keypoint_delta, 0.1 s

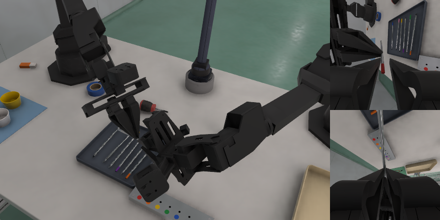R -66 469 453, 44 71 -54, 78 -1 63, 4. L -48 472 424, -65 52 55, 44 85 -28, 16. Camera 637, 0 66 75, 100 0 0

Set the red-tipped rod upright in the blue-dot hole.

R500500500504500503497500497 L496503505501500500501500500
